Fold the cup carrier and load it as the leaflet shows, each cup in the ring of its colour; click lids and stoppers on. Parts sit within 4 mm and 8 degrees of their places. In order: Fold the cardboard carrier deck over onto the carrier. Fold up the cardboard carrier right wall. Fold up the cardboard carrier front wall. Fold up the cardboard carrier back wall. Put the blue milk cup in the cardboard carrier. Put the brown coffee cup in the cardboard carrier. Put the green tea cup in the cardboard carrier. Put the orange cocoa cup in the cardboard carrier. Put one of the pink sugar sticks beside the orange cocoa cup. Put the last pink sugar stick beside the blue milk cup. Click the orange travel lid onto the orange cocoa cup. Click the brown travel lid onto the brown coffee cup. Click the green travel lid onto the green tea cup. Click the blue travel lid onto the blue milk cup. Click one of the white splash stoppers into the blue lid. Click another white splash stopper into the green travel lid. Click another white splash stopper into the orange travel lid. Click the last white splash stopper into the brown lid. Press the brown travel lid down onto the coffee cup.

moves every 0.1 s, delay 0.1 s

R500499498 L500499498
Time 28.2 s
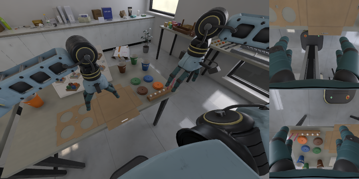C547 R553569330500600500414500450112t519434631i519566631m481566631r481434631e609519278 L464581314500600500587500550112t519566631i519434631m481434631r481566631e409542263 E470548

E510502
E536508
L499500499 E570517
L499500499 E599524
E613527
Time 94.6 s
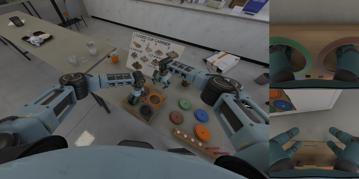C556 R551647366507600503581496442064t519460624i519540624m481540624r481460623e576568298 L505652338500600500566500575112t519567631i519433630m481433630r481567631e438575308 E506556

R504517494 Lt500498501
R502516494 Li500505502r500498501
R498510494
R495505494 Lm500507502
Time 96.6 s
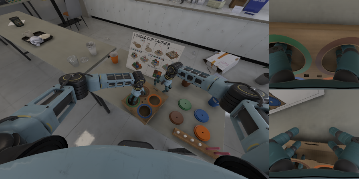C556 R551647360483598509568518429064t519460624i519540624m481542624r481460624e593569290 L505652338500600500567500574112t519567631i519434631m481434631r481566631e438575308 E506556

R486490488494503506500
R484492485496502504500r500500499
R482494484498502502500
R482498484 Lt500498500
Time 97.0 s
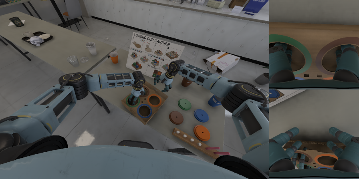C556 R548642357478598503566517427064t519460624i519540624m481539622r481460624e594568290 L505652338500600500567500575112t519567631i519434631m481434631r481566631e438575308 E506556

R483501485
R486501488m500501502
R491499491
R495500495m500501501
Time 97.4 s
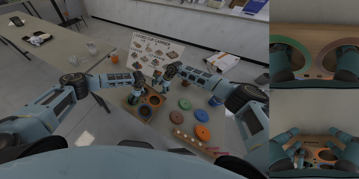C556 R543641352478597503565518426064t519460624i519540624m481538624r481460623e596568289 L505652338500600500567500574112t519567631i519434631m481434631r481566631e439575308 E506556

Rm500502501
hold
Lt499497501
Rm500503500
Lt500497502
R502499503m500504500 L499505500i500507503
R504495505 L499498500
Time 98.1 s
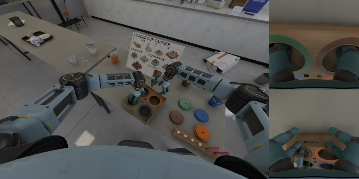C556 R543641351477597504565518426064t519460624i519540624m481538624r481460623e597568288 L505652338500600500567500575112t518567631i519434631m481434631r481566631e438575308 E506556

R505484507m500504500 L499486500i500507503
R505472506t500505495i500492492m500494492r500508492 L499473500
R502459502t500514487i500486487m500486487r500514487 L499457499t500499500i500501500m500502501
R500454499i500488488m500486488 L499449498t500502499i500496498m500494498
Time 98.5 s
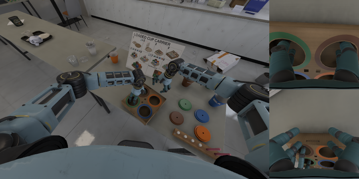C556 R544636352477597503564518426057t519463621i519536621m481538621r481464620e597566287 L505646337500600500566500575108t518564632i519440634m481443634r481566631e437573307 E506556

R500465498i500494493m500492493r500506494 L499460498i500494498m500492498
R500481499t500506498i500489495m500488495r500511495 Li500495498m500493497
Rt500502498i500498498m500498498r500502498
Rt500506496i500490495m500491495r500510495
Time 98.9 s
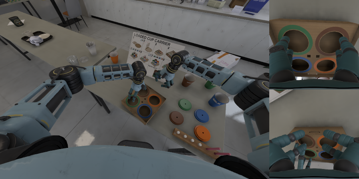C556 R545625352477597504564518426032t519476611i519523611m481523611r481477610e600562287 L505634337500600500566500575112t518566631i519435632m481436632r481566631e434568310 E506556

Rt500499499i500503500m500502499r500497500
Rt500498500i500503500
Rr500495501
R499500498
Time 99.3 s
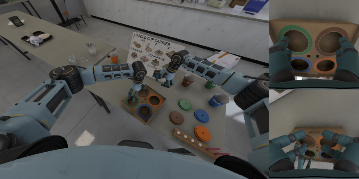C556 R544625352477597504564518426032t519476609i519523609m481523609r481476609e600561287 L505634337500600500566500575112t518566631i519434631m481434631r481566631e434568309 E506556

R499500498 L499500498
Rm500501500
R499499498
hold
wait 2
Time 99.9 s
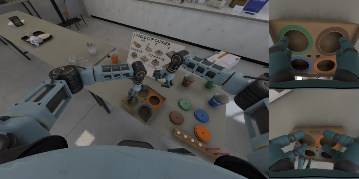C556 R544625352477597504564518426034t519475609i519525609m481525609r481475609e600561287 L505635337500600500566500575112t518566631i519434631m481434631r481566631e434568309 E506556

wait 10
Rt500495507i500505507m500505507r500495507
Rt500483517i500518517m500518517r500482517
Rt500470520i500532521m500532521r500468521
Rt500467514i500532516m500531516r500469516
Rt500479506i500526506m500525506r500475506
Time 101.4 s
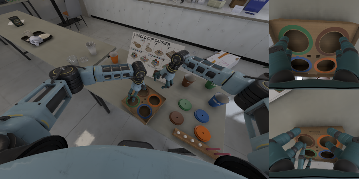C556 R544625352477597504564518426067t519458626i519540625m481541625r481459625e600561287 L505635337500600500566500575112t518566631i519434631m481434631r481566631e434568309 E506556

Rt500488501
hold
hold
R515498495500500499500t500505499i500495500m500495500r500505500e508495495 L484489501e486491501
